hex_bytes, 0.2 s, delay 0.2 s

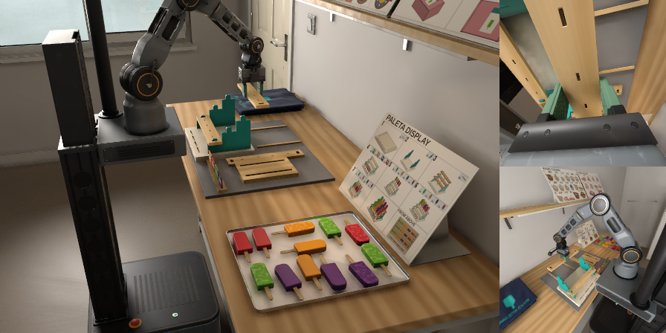R 3 562 1761, 0 100 0, 97 0 26, 51. Base. Camera 775, -1 45 89, 100 1 0

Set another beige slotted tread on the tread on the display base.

8005C980D8008008008F5800800800
